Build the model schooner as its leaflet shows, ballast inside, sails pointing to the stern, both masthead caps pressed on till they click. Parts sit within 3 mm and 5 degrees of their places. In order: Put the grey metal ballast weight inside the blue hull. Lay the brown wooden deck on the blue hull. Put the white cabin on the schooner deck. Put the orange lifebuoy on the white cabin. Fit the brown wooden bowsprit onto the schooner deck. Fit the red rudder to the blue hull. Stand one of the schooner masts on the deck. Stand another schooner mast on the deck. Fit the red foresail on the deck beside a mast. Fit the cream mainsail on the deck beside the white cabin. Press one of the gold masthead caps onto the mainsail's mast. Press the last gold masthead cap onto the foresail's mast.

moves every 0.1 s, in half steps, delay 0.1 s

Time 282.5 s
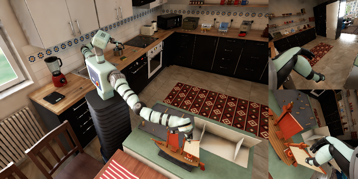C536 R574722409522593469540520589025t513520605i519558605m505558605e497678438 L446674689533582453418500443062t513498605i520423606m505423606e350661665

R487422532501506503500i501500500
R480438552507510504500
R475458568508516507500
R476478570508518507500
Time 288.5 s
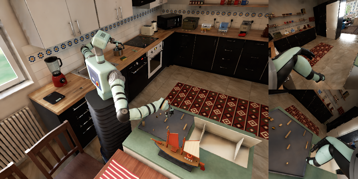C536 R552736475498600494581505559011t513522604i513555605m505537562e471683429 L446674689533582453418500443062t513498605i520423606m505423606e350661665

R471556579514518503500e493570527
R473556580514518503500e490582537
R473556580512520502500e485586545
R472556577512520502500e478588554
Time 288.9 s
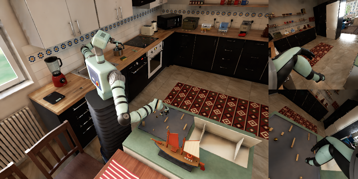C536 R545751495496600504590502544015t512520605i513558605m505537562e469702437 L446674689533582453418500443062t513498605i520423606m505423606e350661665

R473554580512520502500
R473556580511520504500
R474554571511518504500
R476550564510516501500
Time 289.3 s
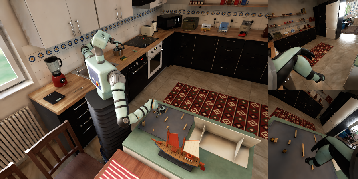C536 R539764513495599514595501530015t512520605i513558605m505537562e463720452 L446674689533582453418500443062t513498605i520423606m505423606e350661665

R482546553508512501500
R486542542506510500500
R488538528
R495532515502502501500
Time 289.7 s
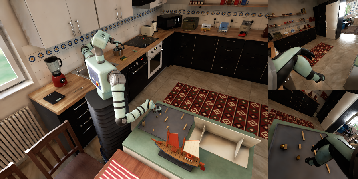C536 R535774524496598520598500521015t512520605i513558605m505537562e458728462 L446674689533582453418500443062t513498605i520423606m505423606e350661665

R498522506
R500514500
hold
R501500498
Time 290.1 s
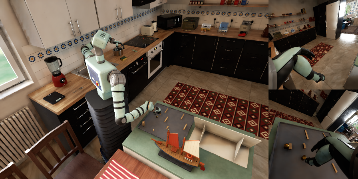C536 R534779526496598520598500521015t512520605i513558605m505537562e458728464 L446674689533582453418500443062t513498605i520423606m505423606e350661665

hold
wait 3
R501500496
hold
R501498496
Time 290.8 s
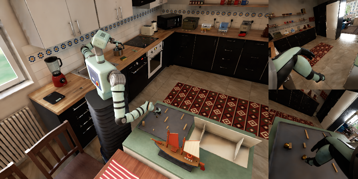C536 R535779526496598520598500521015t512520605i513558605m505537562e458728464 L446674689533582453418500443062t513498605i520423606m505423606e350661665

hold
hold
R500504500
R499512502
R499522504
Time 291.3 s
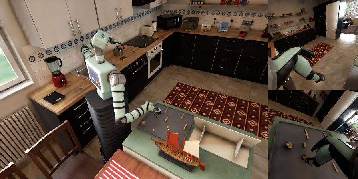C536 R535780526496598520598500521015t512520605i513558605m505537562e458728464 L446674689533582453418500443062t513498605i520423606m505423606e350661665

R498530506
R498530506
R501524504
R501516504
